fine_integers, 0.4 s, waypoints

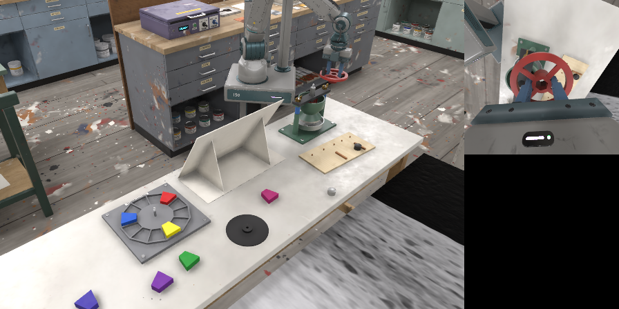R 285 374 268, 1 -1 -100, 34 94 0, 38. Base. Camera 1891 158 952, -81 -12 -58, -14 99 0
28511,37358,26761,5339,30859,-70,3762,0,0,0

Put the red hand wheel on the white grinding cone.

30092,31332,28208,-406,31286,-114,2763,-1,-1,3
